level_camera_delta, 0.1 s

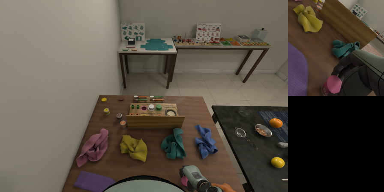R 236 841 179, 0 100 -2, -16 2 99, 39, tips 18 25 148, 31 84 150, 8 83 149, -13 49 75. Base. Head 0 44. Camera 889, 0 70 72, 100 0 0

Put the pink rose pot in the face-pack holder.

R500489500500500500485t503527493i498484496m499488496r500500498 B500500500
